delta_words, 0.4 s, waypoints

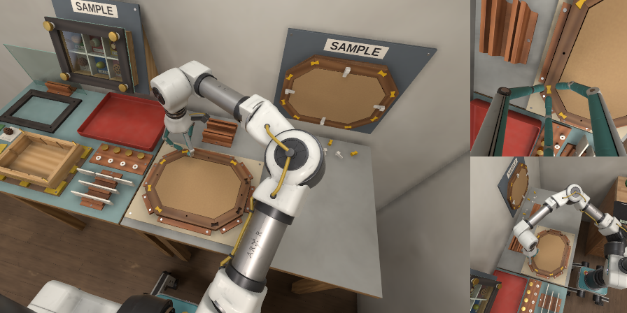R -175 675 480, -6 99 9, -43 6 -90, 26, tips 0 -17 200, 21 12 200, -15 8 200. Base. Camera 1583, 1 84 55, 100 -1 0

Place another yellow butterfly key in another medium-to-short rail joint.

R right 115 up 7 near 7 tipnear 1 cw 29 tipleft 2 close 4t500500500i495497499m500499500 B500500500
